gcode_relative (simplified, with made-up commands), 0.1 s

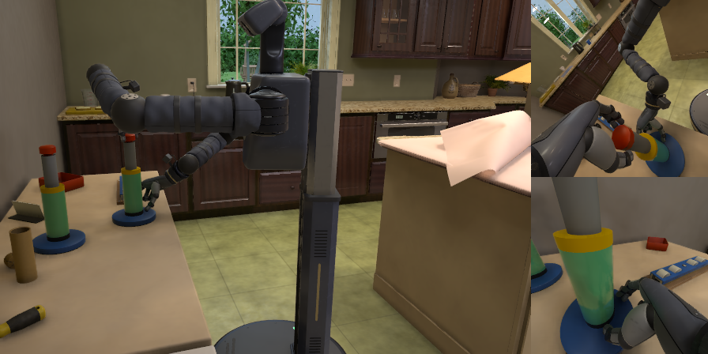R 491 -122 34, 33 49 -81, 88 -47 8, 56, tips 22 17 124, 24 89 126, 9 86 123, -10 41 64, -22 40 58. L 509 -87 291, 1 -1 -100, 28 96 -1, 47, tips 15 -16 125, 24 -77 125, 6 -78 125, -10 -41 64, -22 -40 57. Base. Camera 109 1299 546, -4 -96 -27, -100 3 2

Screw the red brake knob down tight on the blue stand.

T1 G91 G1 X0.0 Y0.0 Z0.0 A0.0 B0.0 C0.0 S69.4
T2 G91 G1 X0.0 Y0.0 Z0.0 A0.0 B0.2 C9.2 S47.1
T2 M100 (little) -0.3 0.0 1.5
